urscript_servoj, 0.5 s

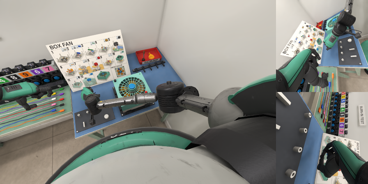R joints 44 -3 -91 67 -13 -55 25, 461 157 848, 63 -32 -71, 45 89 0, 3, tips 18 34 105, 19 59 107, 6 45 62, -11 43 56, -22 42 51. L joints 86 90 -108 108 115 -42 -54, 388 347 987, -1 -1 -100, -59 81 0, 32, tips 15 -15 108, 15 -80 110, 7 -43 74, -10 -40 66, -22 -39 59. Torso joints 391. Base. Head -15 59. Camera 72 -17 1433, 49 -13 -86, -26 -97 0
servoj([0.7653, -0.0508, -1.5948, 1.1768, -0.2310, -0.9570, 0.4424]) # right
rq_move(248) # right
set_thumb([0.018, 0.034, 0.105]) # right
set_index([0.019, 0.059, 0.107]) # right
set_middle([0.006, 0.045, 0.062]) # right
set_ring([-0.011, 0.043, 0.056]) # right
set_little([-0.022, 0.042, 0.051]) # right
servoj([1.5065, 1.5663, -1.8834, 1.8764, 2.0014, -0.7259, -0.9356]) # left
rq_move(170) # left
set_thumb([0.015, -0.015, 0.108]) # left
set_index([0.015, -0.080, 0.110]) # left
set_middle([0.007, -0.043, 0.074]) # left
set_ring([-0.010, -0.040, 0.066]) # left
set_little([-0.022, -0.039, 0.059]) # left
set_torso([0.391])
set_base([0.000, 0.000, 0.0000])
set_head([-0.2610, 1.0245])

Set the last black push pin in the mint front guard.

servoj([0.8873, 0.1695, -1.4127, 1.5124, 0.1907, -1.0395, 0.2623]) # right
rq_move(255) # right
set_thumb([0.019, 0.042, 0.101]) # right
set_index([0.020, 0.049, 0.102]) # right
set_ring([-0.011, 0.044, 0.055]) # right
servoj([1.5053, 1.5653, -1.8845, 1.8755, 2.0018, -0.7239, -0.9368]) # left
rq_move(169) # left
set_thumb([0.015, -0.014, 0.108]) # left
set_little([-0.021, -0.039, 0.059]) # left
set_base([0.000, 0.000, -0.0002])
